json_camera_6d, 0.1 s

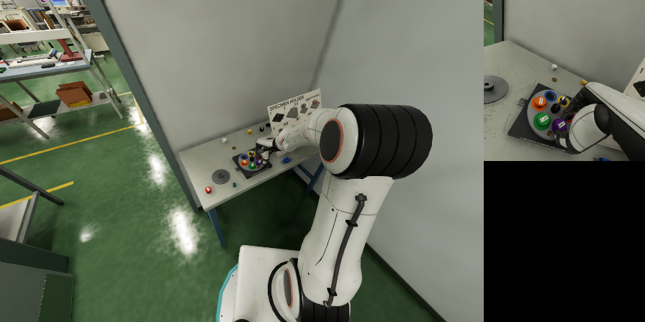R 102 -2 899, -10 68 72, -34 -71 62, 12, tips 21 43 177, 22 90 179, 10 64 89, -14 60 79, -31 59 72. Base. Head 6 48. Camera 722, 0 -66 -75
{"arm": {"position": [0.102, -0.002, 0.899], "rotation": [-0.936, 0.185, -0.299, -0.338, -0.707, 0.621], "gripper": 0.012, "thumb": [0.021, 0.043, 0.177], "index": [0.022, 0.090, 0.179], "middle": [0.010, 0.064, 0.089], "ring": [-0.014, 0.060, 0.079], "little": [-0.031, 0.059, 0.072]}, "base": [0.000, 0.000, 0.000], "head": [0.099, 0.846]}

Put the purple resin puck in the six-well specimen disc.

{"arm": {"position": [0.102, -0.002, 0.899], "rotation": [-0.936, 0.185, -0.299, -0.338, -0.707, 0.621], "gripper": 0.013, "thumb": [0.021, 0.043, 0.177], "index": [0.022, 0.091, 0.179], "middle": [0.010, 0.063, 0.090], "ring": [-0.014, 0.061, 0.079], "little": [-0.030, 0.059, 0.072]}, "base": [0.000, 0.000, 0.000], "head": [0.099, 0.846]}
